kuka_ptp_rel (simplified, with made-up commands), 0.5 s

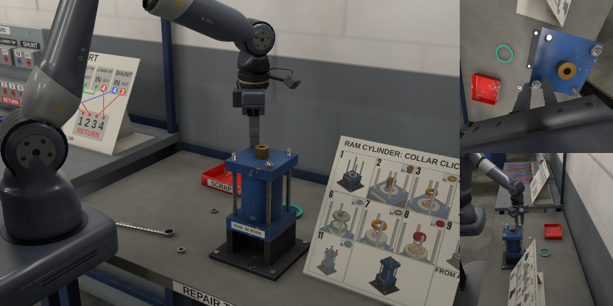R joints 32 31 84 0 64 -152, 448 -238 248, 1 0 -100, -86 -50 0, 25. Torso joints 561. Base. Camera -528 -850 665, 77 53 -36, 57 -82 -2

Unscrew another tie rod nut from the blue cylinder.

PTP_REL {A1 -0.10, A2 0.06, A3 -0.09, A4 -0.09, A5 0.23, A6 57.88}
